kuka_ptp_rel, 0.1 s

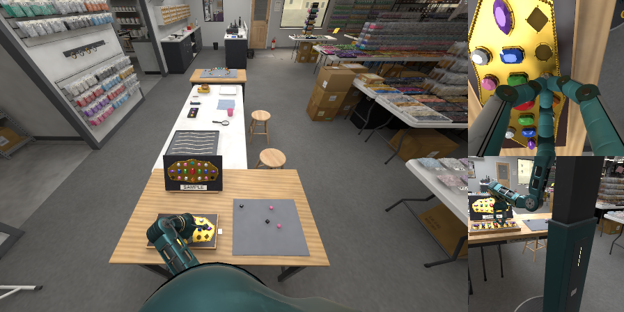R joints -26 5 105 -39 -98 -111, 413 85 57, 0 0 -100, -60 80 0, 1, tips 0 -7 153, 8 5 154, -9 5 153. Torso joints 791. Base. Head -19 45. Camera 107 -27 833, 67 -24 -71, -33 -94 0

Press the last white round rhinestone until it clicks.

PTP_REL {A1 0.01, A2 0.03, A3 -0.94, A4 0.09, A5 0.64, A6 0.53}
GRIP(0.0)
